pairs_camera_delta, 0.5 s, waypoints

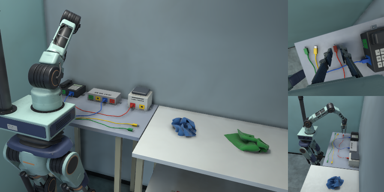R -626 -28 1736, -31 84 45, 29 -37 88, 30. Base. Camera 783, 7 -91 -40

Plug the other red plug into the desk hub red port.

position x=-3 y=+46 z=+13 rotation rx=-0.5 ry=+0.1 rz=-0.4
